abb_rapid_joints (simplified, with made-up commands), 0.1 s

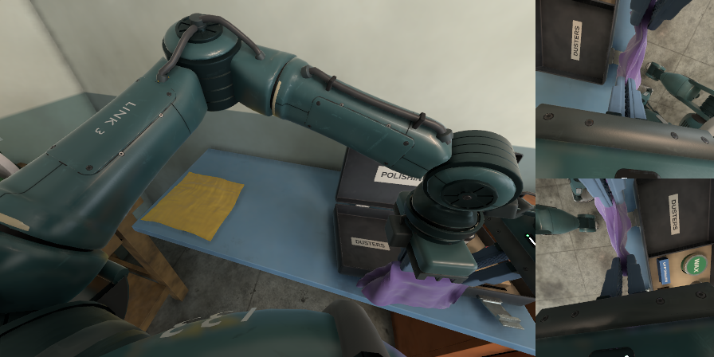R joints 112 71 -103 131 105 -80 -42, 341 -227 209, 3 21 -98, 98 17 7, 9. L joints 111 -3 -99 100 101 -67 21, 332 -141 205, 11 -19 -98, -98 -17 -7, 3. Torso joints 429. Base. Head 20 41. Camera 108 29 525, 71 26 -66, 35 -94 0
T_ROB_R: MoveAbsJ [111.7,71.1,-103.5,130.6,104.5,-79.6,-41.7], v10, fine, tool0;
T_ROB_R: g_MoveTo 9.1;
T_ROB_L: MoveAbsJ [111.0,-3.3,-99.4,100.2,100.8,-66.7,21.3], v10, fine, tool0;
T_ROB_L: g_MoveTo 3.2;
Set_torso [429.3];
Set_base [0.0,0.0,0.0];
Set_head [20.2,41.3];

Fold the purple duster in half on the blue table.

T_ROB_R: g_MoveTo 4.7;
T_ROB_L: g_MoveTo 0.0;
Set_base [0.0,0.1,0.0];
Set_head [20.0,41.3];
